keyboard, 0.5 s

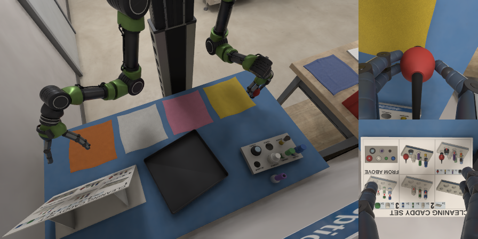R -476 681 214, 21 83 -51, 89 5 44, 126, tips 0 -75 146, 12 74 147, -12 74 147. L 416 811 611, 0 100 1, 90 0 44, 47, tips 0 32 146, 12 -31 147, -12 -32 147. Base. Camera 1738, -2 88 47, 100 3 0

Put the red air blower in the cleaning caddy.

L> a23 r10 s80 e15 x15
